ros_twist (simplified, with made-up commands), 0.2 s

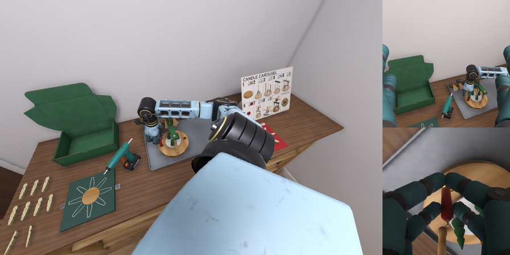R 438 -340 93, 5 0 -100, 21 -98 1, 0, tips 19 -7 130, 19 6 130, -19 14 131, -19 -13 131. L 350 135 685, 47 -88 -7, -88 -48 -1, 112, tips 19 66 131, 19 -66 131, -19 -66 131, -19 66 131. Base. Head -63 49. Camera 89 -69 655, 30 -58 -76, -89 -46 0

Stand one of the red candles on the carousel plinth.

right_twist: {linear: {x: 0.005, y: -0.005, z: 0.003}, angular: {x: 0.00, y: 0.00, z: 0.00}}
right_gripper: {position: 0.000}
right_thumb: {thumb_x: 0.000, thumb_y: 0.000, thumb_z: 0.000}
right_index: {index_x: 0.000, index_y: 0.000, index_z: 0.000}
right_middle: {middle_x: 0.000, middle_y: 0.000, middle_z: 0.000}
right_ring: {ring_x: 0.000, ring_y: 0.000, ring_z: 0.000}
left_twist: {linear: {x: 0.000, y: 0.000, z: 0.000}, angular: {x: 0.00, y: 0.00, z: 0.00}}
left_gripper: {position: 0.112}
left_thumb: {thumb_x: 0.000, thumb_y: 0.000, thumb_z: 0.000}
left_index: {index_x: 0.000, index_y: 0.000, index_z: 0.000}
left_middle: {middle_x: 0.000, middle_y: 0.000, middle_z: 0.000}
left_ring: {ring_x: 0.000, ring_y: 0.000, ring_z: 0.000}
cmd_vel: {linear: {x: 0.000, y: 0.000}, angular: {z: 0.00}}
head: {pan: 0.00, tilt: 0.00}
